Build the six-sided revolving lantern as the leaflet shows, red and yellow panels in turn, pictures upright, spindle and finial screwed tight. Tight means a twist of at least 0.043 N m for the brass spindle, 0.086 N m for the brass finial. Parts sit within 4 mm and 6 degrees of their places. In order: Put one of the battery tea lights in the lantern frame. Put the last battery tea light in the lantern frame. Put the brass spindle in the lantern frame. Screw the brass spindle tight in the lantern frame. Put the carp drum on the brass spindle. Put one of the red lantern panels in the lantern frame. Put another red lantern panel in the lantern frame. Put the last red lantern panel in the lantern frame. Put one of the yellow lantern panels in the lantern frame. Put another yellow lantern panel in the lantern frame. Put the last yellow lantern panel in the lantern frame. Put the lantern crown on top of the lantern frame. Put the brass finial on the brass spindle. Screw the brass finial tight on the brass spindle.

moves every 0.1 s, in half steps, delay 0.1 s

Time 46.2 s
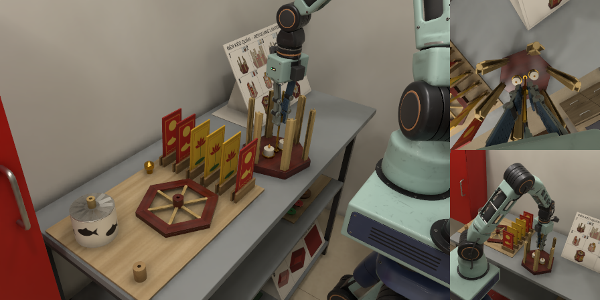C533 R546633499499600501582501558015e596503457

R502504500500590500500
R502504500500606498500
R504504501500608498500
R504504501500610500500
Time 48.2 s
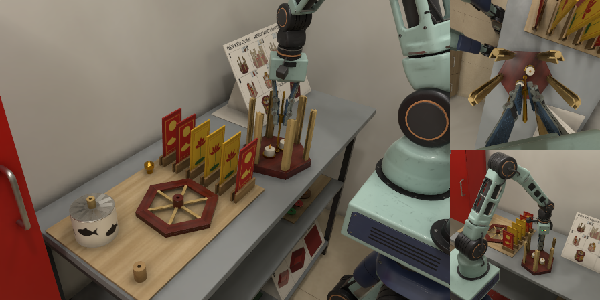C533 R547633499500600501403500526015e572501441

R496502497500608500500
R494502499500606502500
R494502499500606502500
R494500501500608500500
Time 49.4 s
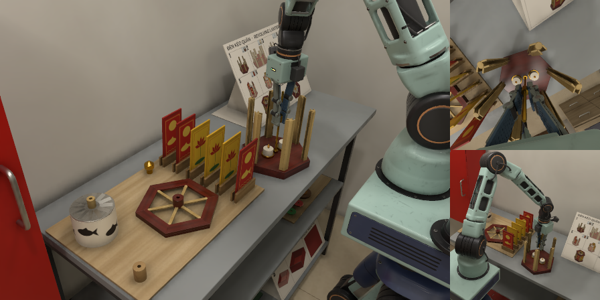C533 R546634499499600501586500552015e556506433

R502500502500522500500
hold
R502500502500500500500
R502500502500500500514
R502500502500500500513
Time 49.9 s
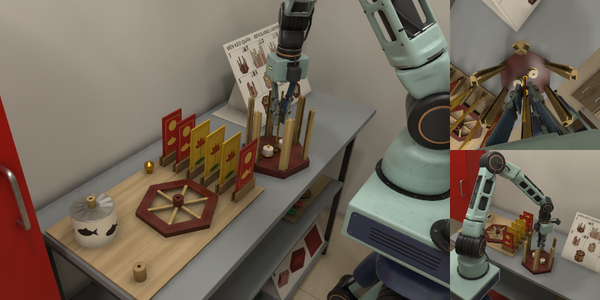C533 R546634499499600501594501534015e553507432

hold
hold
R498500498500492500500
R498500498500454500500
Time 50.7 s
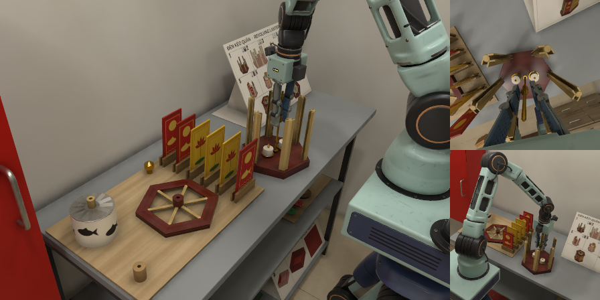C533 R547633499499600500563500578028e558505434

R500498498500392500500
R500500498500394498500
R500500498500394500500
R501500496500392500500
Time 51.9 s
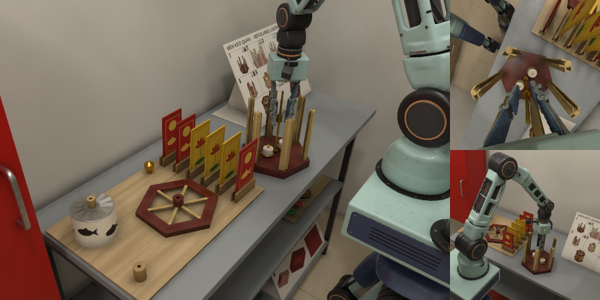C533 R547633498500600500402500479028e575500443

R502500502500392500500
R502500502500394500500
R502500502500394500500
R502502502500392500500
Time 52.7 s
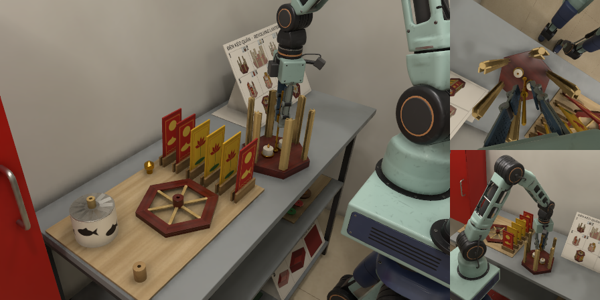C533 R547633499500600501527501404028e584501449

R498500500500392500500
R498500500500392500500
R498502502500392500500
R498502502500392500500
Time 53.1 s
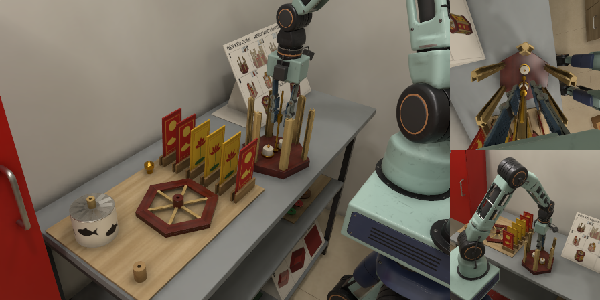C533 R547633499500600501588501453028e589501452

R498500500500394500500
R498500498500392500500
R498500498498400500482
R500500500498438500500
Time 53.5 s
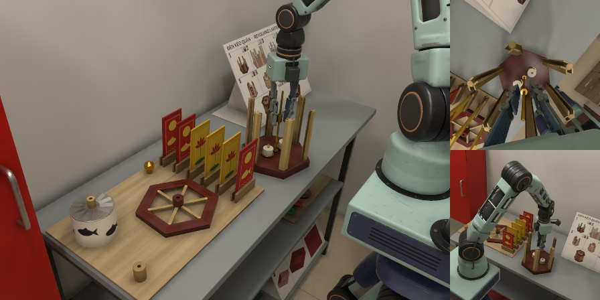C533 R547633500500600501594500533028e594503455

R500500500500478502500
hold
hold
R500500500500500500494
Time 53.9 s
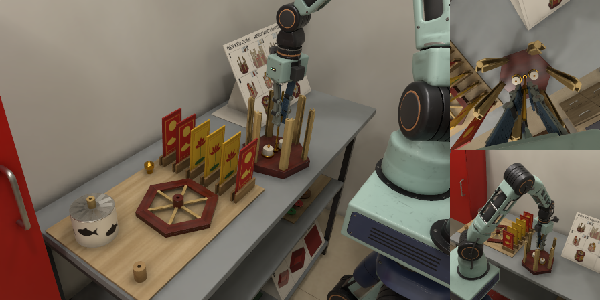C533 R546633499499600501581500558015e596503457

R500500500500500500504
hold
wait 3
R502504500500546500500
R502504500500592500500
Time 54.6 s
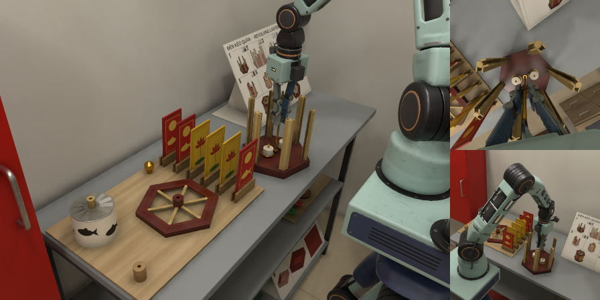C533 R546633500499600501581500558015e596503457

R504504501500608500500
R504504501500608498500
R506504501500610498500
R508504501500610500500
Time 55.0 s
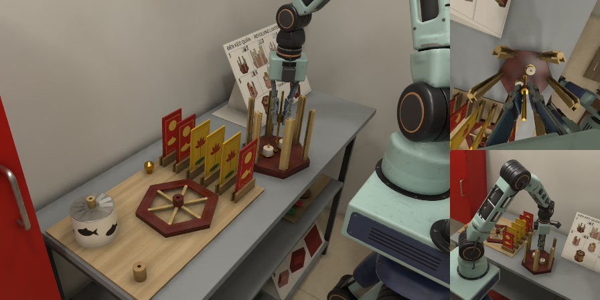C533 R546633499499600501599501488015e591502453

R508504501500610500500
R508504499498612498500
R507504497498610498500
R507504497500610500500
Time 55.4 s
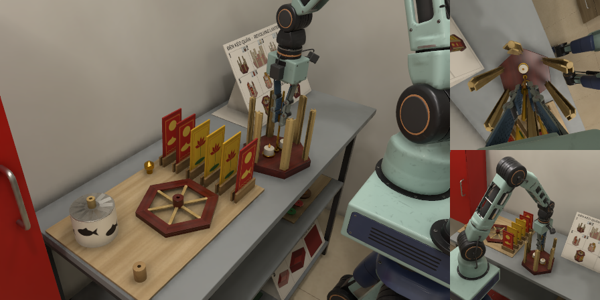C533 R547633500499600501559501419015e586501450

R507504495500608500500
R505504495498610500500
R503504494498610500500
R501504492498610500500
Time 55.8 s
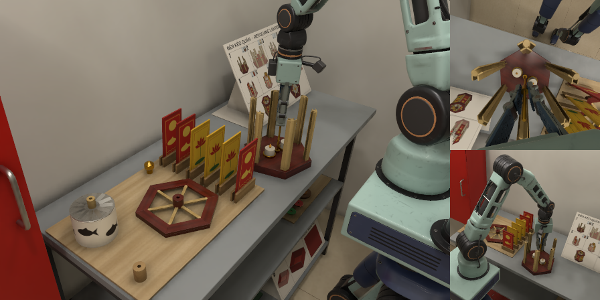C533 R547633500499600502481501402015e582500447

R501504492498610500500
R499504492498610500500
R497504493498608500500
R497504493498610500500
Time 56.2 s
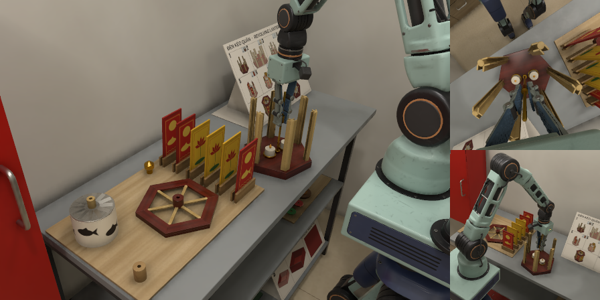C533 R547633499500600501415500447015e577500444

R495504495498612500500
R495504495498610500500
R492506497498608502500
R494506499500610502500
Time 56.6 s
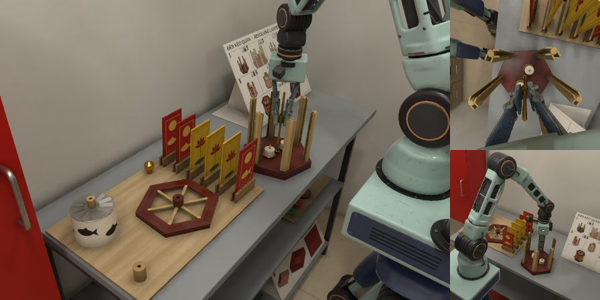C533 R547633499500600500407500537015e570501441

R492506499500608500500
R492506501500608500500
R491506503500610502500
R491506505500608502500
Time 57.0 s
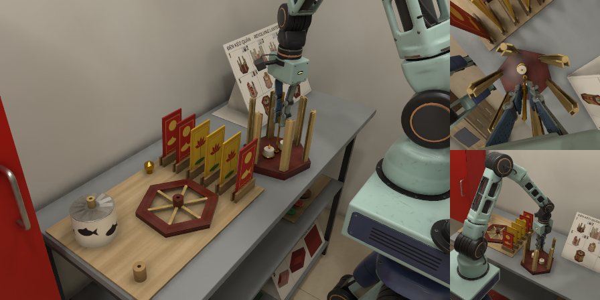C533 R547634499500600500453500588015e566502439

R493504505500592500500
R493504505500572500500
R497504506502568500500
R497504506502566500500
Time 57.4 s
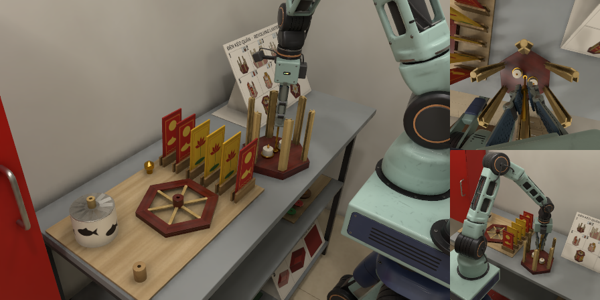C533 R547634499499600500520500598015e561504436

R497504506500566500500
R499504506500562500500
R499502506500540500500
hold
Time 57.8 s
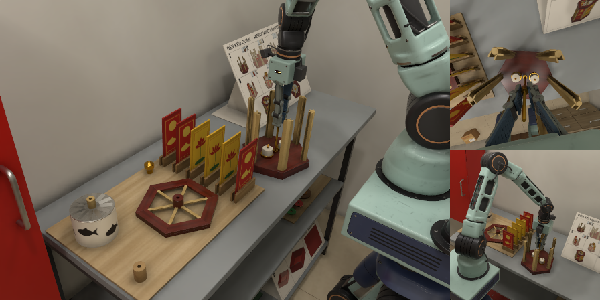C533 R546634499499600500565501576015e556506434

hold
hold
R500500500500500500500
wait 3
R500500500500500500515
hold
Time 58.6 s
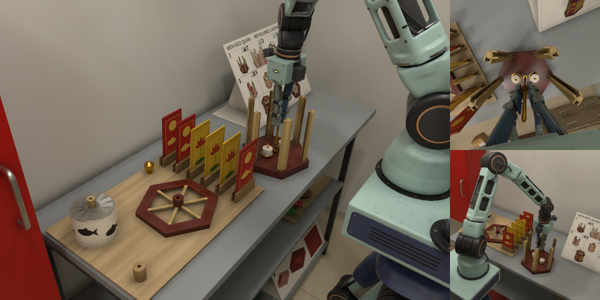C533 R546634499499600500567501574015e556506434

hold
hold
hold
hold
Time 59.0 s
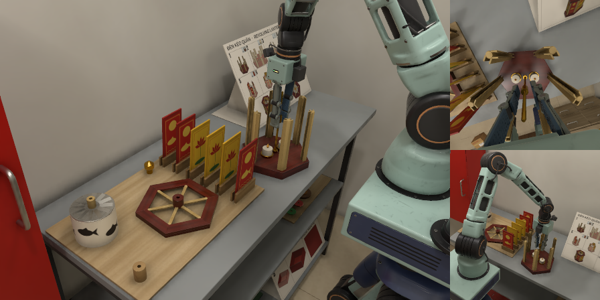C533 R546634499499600500567501574030e556506434

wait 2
R500484502
R501462504
R502438502
R500420500
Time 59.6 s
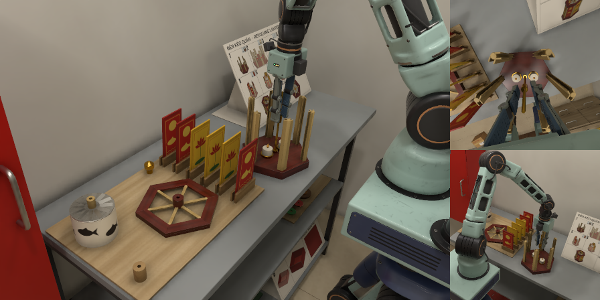C533 R546628499499600500567500574030e558504432

R498404500
R496400497500500500504
R477412482500496500500
R453434464500488500500
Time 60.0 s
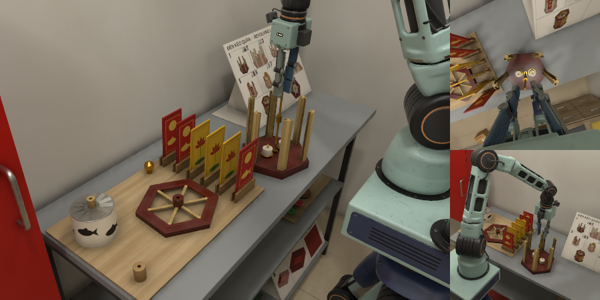C533 R546608499499600501567500574034e567497424

R433466449498480498500
R420492441498474498500
R415508438498470500500
R415516438500468500500
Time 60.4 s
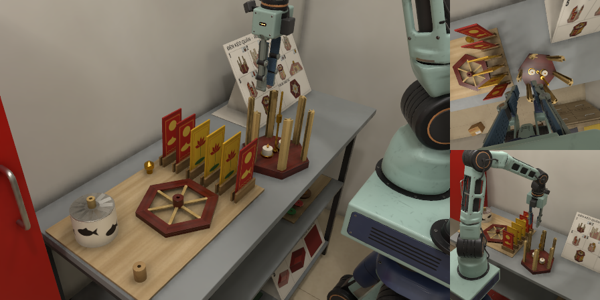C533 R528602486499600501552500586034e571495417

R417520438500464500500
R419522438500460500500
R419522438500458500500
R417522438498458502500
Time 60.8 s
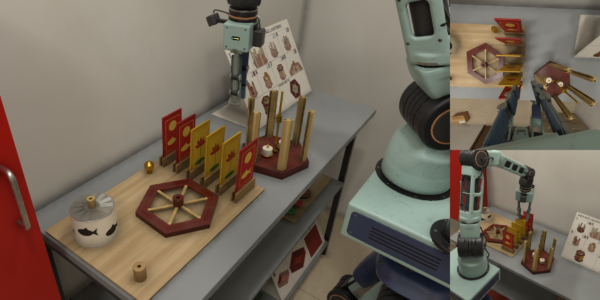C533 R510606472500600501524499597034e564498414

R418520440498458502500
R419520438500454502500
R417520438500454502500
R419522438500454500500
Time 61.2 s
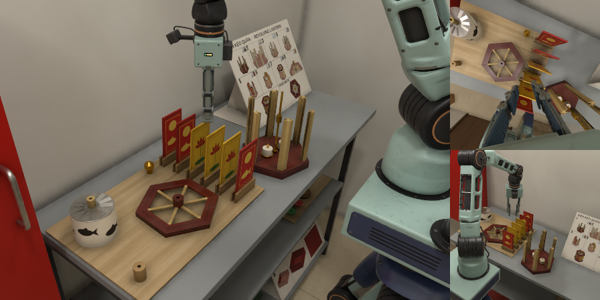C533 R494610460500600500495500600034e558501412

R417522438500454500500
R419522438500456502500
R419522438500456502500
R418522440500456502500
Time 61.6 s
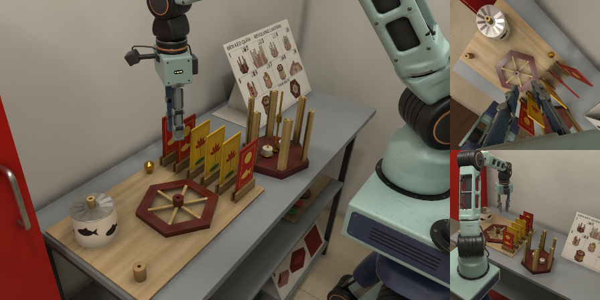C533 R476615446501600500461500592034e548507409

R418520440500458502500
R418520440500460502500
R418522440500462502500
R418524440500466502500
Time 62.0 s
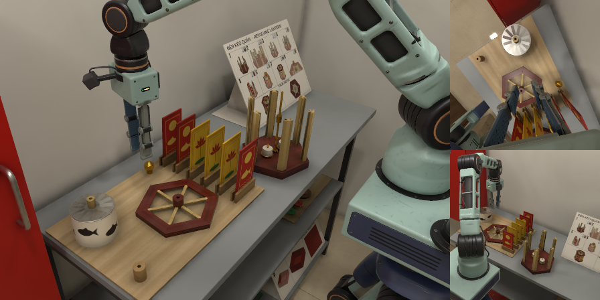C533 R456620431500600500432500573034e534520406

R417524438498468502500
R420524441498472502500
R431526448500478502500
R444526457500484502500
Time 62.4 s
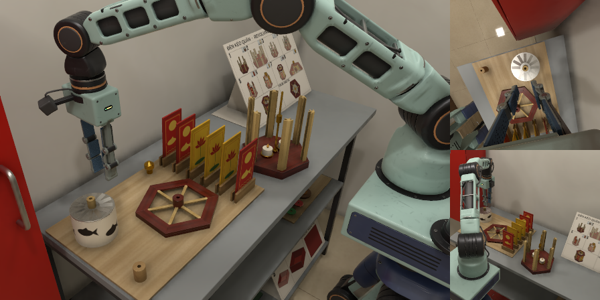C533 R441625420501600500419501558034e526531405

R467526477500490502500
R489524494
R500514500
R500504500
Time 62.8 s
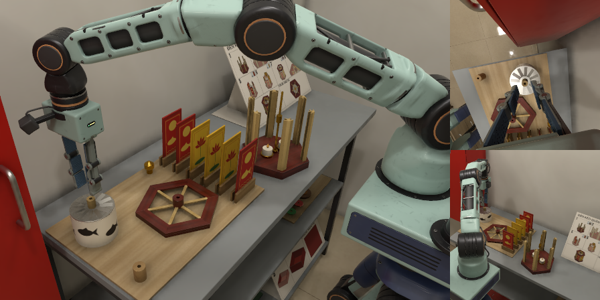C533 R435630415500600500415500553034e520542404

hold
hold
R502514502
R502528502
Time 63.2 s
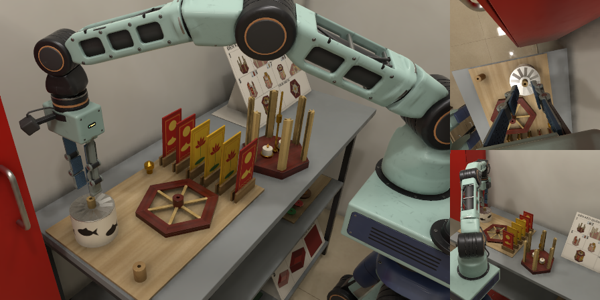C533 R435631415500600500416500553034e520541404

R502542500
R500546500
R500538500
R500524500
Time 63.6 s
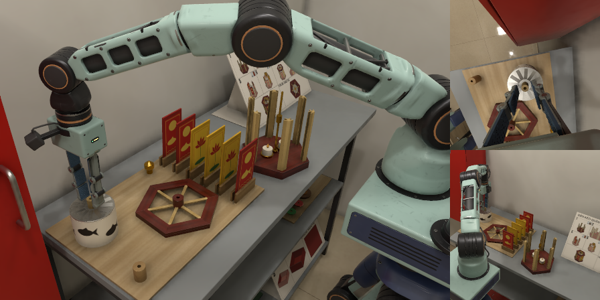C533 R435640416500600500416500553034e518545404

R500510500
R500502500
hold
R500500500500500500476
hold
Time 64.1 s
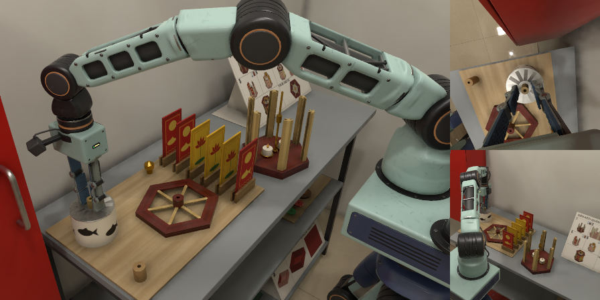C533 R435642416500600500416500554034e518545404

hold
hold
hold
hold
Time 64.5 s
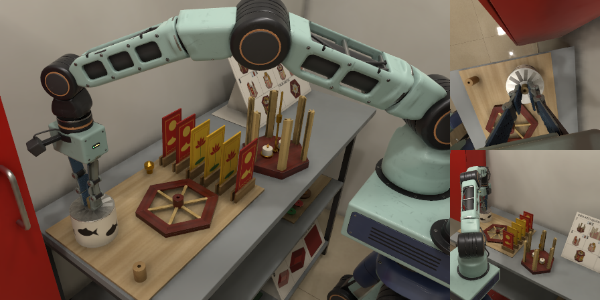C533 R435642416500600500416500553017e518546404

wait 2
R500480500
R502458502
R507434505
R515422510
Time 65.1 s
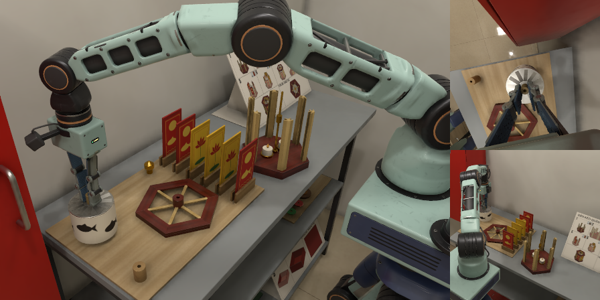C533 R435637416500600500416500553017e519543404

R529414521
R543416533
R558424542
R567438547
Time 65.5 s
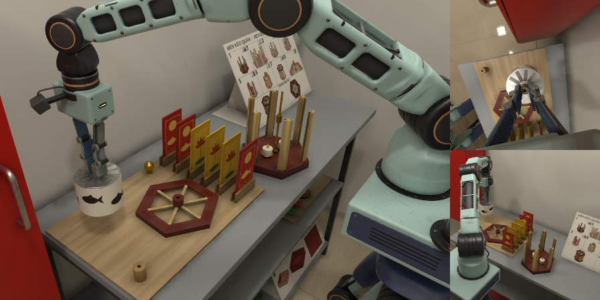C533 R441620420499600500415499553017e526530405

R574450554
R578458559
R580466559
R581468562
